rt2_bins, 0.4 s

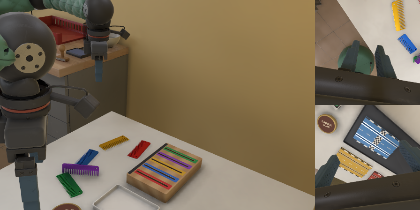R 608 -610 264, 0 0 -100, 0 -100 0, 110. L 765 -34 195, 0 0 -100, -5 -100 0, 30. Camera 661 -1048 613, 26 85 -45, 96 -25 8

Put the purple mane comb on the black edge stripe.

0 127 128 128 128 128 128 0 106 64 109 128 128 113 185
